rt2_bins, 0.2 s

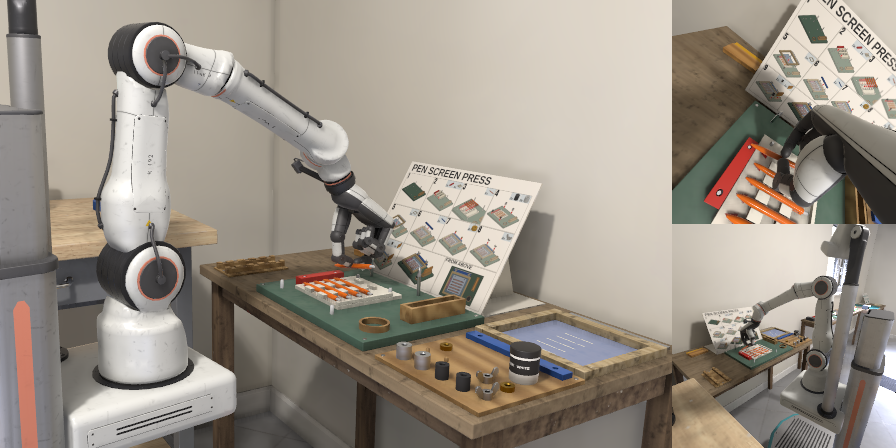R 562 17 52, -13 2 -99, 98 -13 -13, 0, tips 25 54 155, 26 78 157, 9 64 89, -14 61 80, -31 59 73. Base. Camera -464 -1100 455, 64 74 -20, 76 -65 3

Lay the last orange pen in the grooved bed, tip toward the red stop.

0 128 112 121 129 129 128 255 128 128 128 128 128 128 128 128 128 128 128 128 128 128 128 128 128 128
